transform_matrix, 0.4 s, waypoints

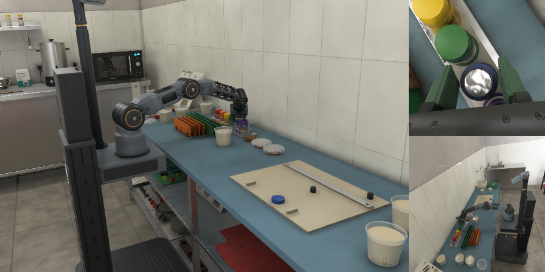R 736 203 880, 28 59 -76, 91 -42 1, 55. Base. Camera -293 -1484 1390, 41 86 -30, 89 -44 -4
matrix: 0.315 0.908 0.278 0.736 0.693 -0.420 0.586 0.203 0.648 0.008 -0.761 0.880; gripper: 0.055
base: 0.000 0.000 0.000

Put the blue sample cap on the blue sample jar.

matrix: 0.314 0.908 0.278 0.736 0.694 -0.419 0.585 0.203 0.648 0.009 -0.762 0.891; gripper: 0.054
